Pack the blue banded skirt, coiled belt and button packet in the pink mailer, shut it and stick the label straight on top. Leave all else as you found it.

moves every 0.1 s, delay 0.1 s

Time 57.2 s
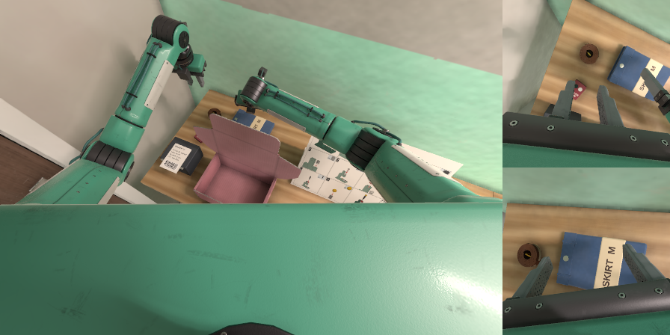C565 R500670401496587549598514483100e575616317 L450641400505597524598500481032e409619308

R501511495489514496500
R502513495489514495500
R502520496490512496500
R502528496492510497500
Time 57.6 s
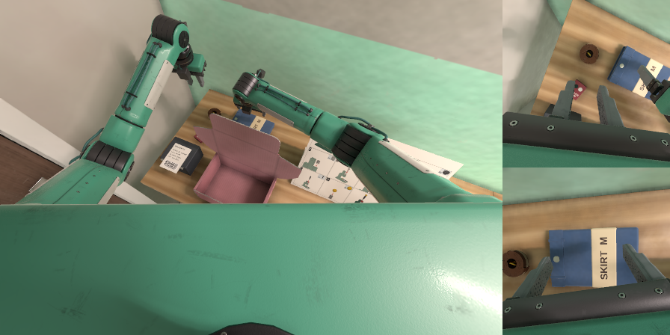C565 R501678400511594532592502462100e564614319 L450641400505597524598500481032e409619308

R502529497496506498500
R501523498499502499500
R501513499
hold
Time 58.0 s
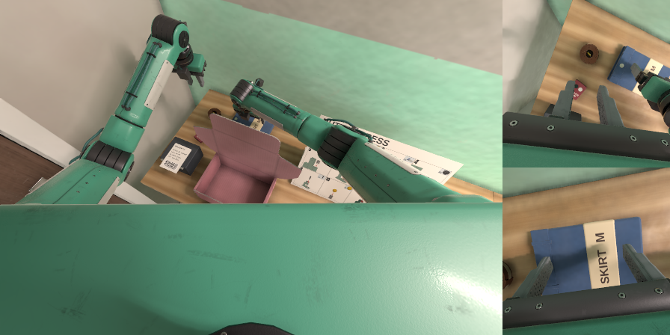C565 R501687399514595530591500458100e557616318 L450641400505597524598500481032e409619308

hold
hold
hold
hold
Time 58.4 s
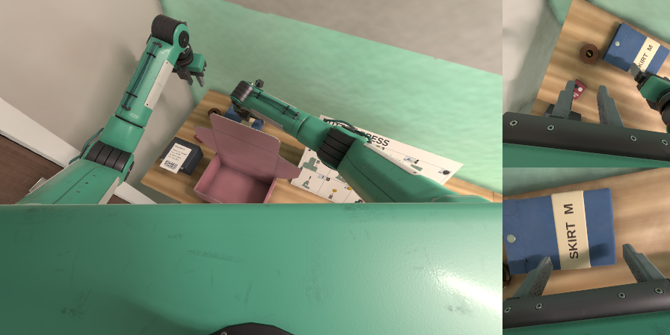C565 R501687399513595530591500458100e557616318 L450641400505597524598500481032e409619308

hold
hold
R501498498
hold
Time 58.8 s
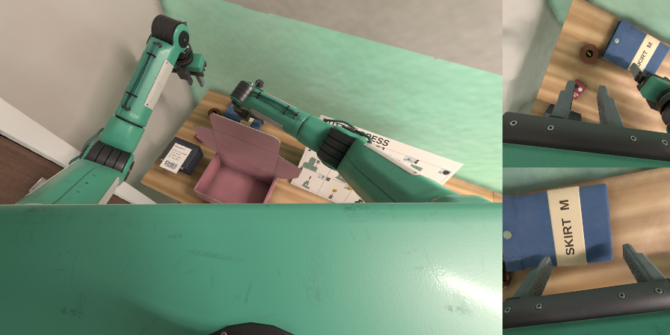C565 R501687399513595530591500458100e558616317 L450641400505597524598500481032e409619308

hold
hold
R500499502501497500500
R499500506502493499500
R499500510504489499500
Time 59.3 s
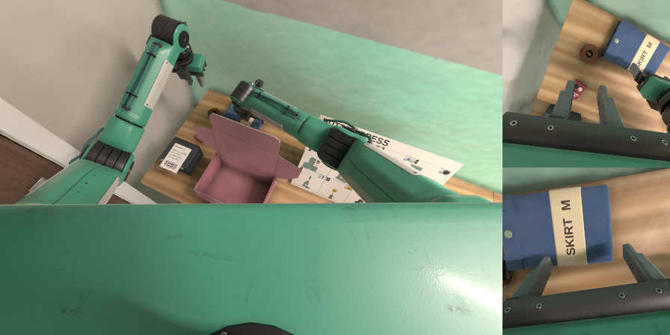C565 R501687400513594531593500463100e557615318 L450641400505597524598500481032e409619308

R498499513505485499500
R498499514505483499500
R498500514505484499500e499493505
R498502512504487499500
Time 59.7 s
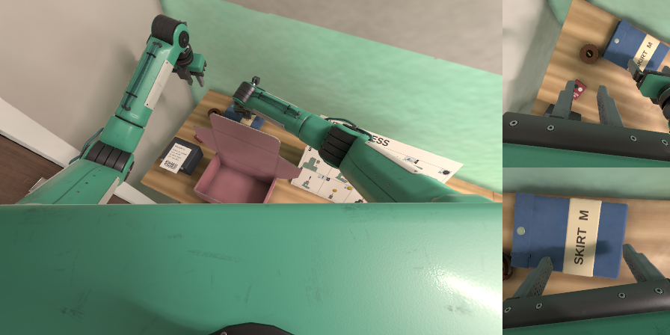C565 R499688406506591540599500485100e558614319 L450641400505597524598500481032e409619308

R499504508503491499500
R499508503502495500500
R500511500
R501511498
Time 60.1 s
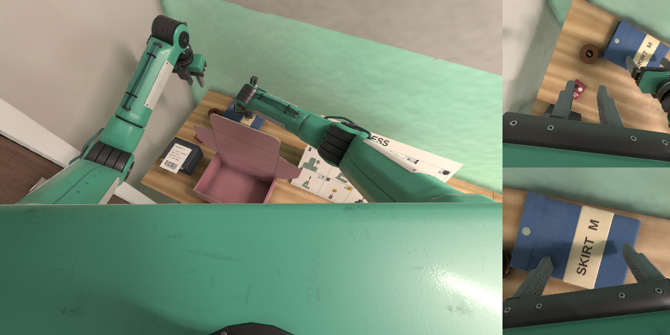C565 R499691409503590543600500493100e557614319 L450641400505597524598500481032e409619308

R501509498
R501505499
hold
hold
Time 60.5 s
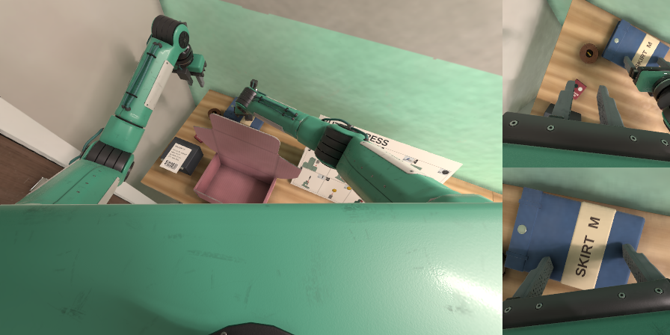C565 R498693410502590544600501494099e555615319 L450641400505597524598500481032e409619309

hold
R503505492499499499500
R505507485497499499500
R507507475495498499500
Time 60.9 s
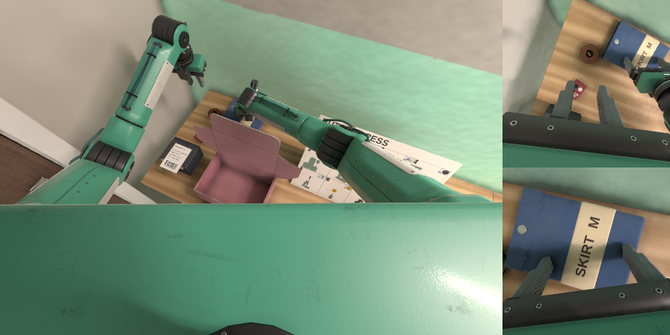C565 R499693406501591542600501495100e558616318 L450641400505597524598500481032e409619308

R509508469493498499500
R510508467493498499500
R511508467492498499500e518507494
R511509467492498499500e518506494
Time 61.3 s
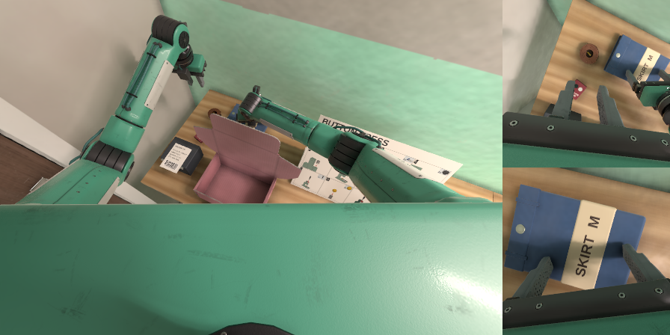C565 R501693396500593536600501497100e568619315 L450641400505597524598500481032e409619308

R511509467492497499500
R511509467492497499500
R511508468492498499500
R508500475494499499500
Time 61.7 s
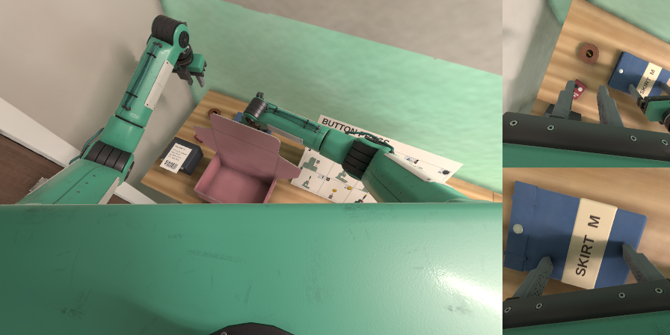C565 R505693383499596527600501501100e576621312 L450641400505597524598500481032e409619308

R506490485496499499500
R503483494
R501481498
R500488499
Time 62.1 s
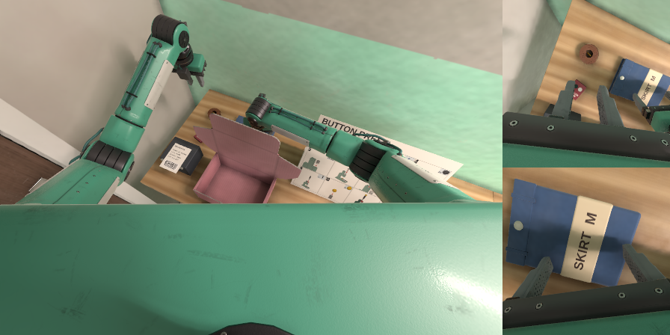C565 R506688381499597525600500502100e580621311 L450641400505597524598500481032e409619308

R500494499
R500498499
hold
hold
hold
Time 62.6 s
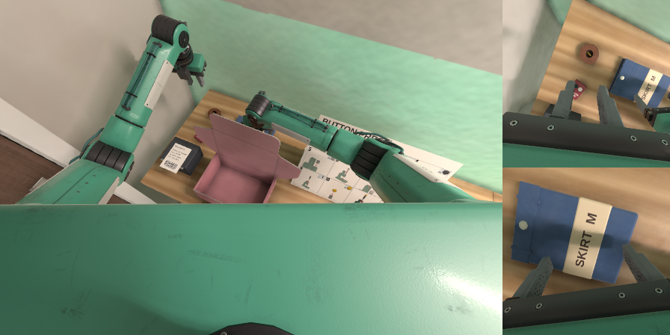C565 R506687381499597525600500502100e580620312 L450641400505597524598500481032e409619308

R500497499e499495503 L500497499
R500492499e499490503 L500492499e502492502
R501485499e498485501 L500485499e502485502
R501479498e498480500 L501478498e502479502
R501473498e499477501 L501472498e502475503
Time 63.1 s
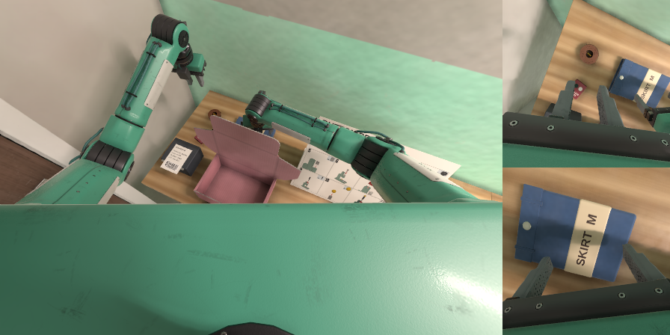C565 R506687381499597525600500502100e581619312 L450640400505597524598500481032e409618308

R500472499e499476502 L501471498e502475504
R500476499e498478502 L500475499e502476503
R501479499e497479501 L500479499e502478502
R501479499e497479500 L500480499e502478502
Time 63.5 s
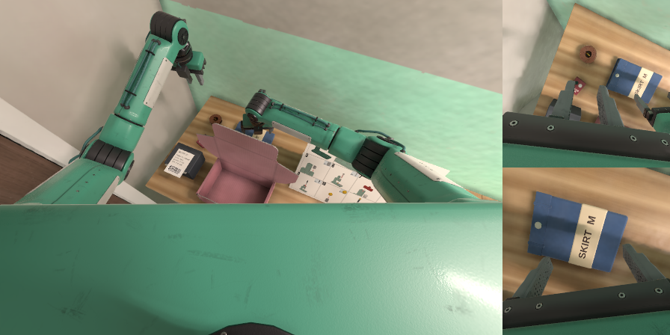C565 R506685381499597525600500502100e581618312 L450639400505597524598500481032e409618309

R501478499e498478501 L501479499e502477502
R500478499e497478501 L501478499e502477502
R500478499e497478501 L500477498e502477502
R500478499e497478501 L500478498e502477502
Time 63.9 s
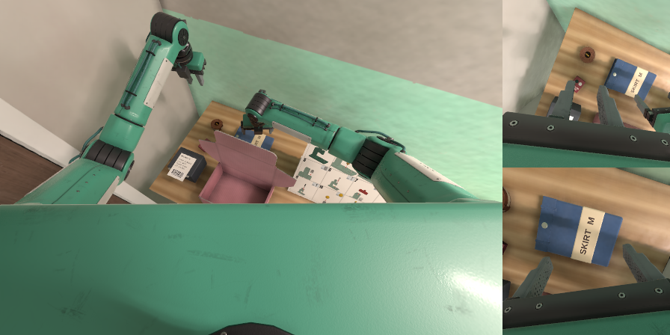C565 R506685381499597525600500502100e581618312 L450639400505597524598500481032e409618308

R501482499e497479500 L500482499e502478501
R501489499e496485500 L501489499e502484501
hold
hold
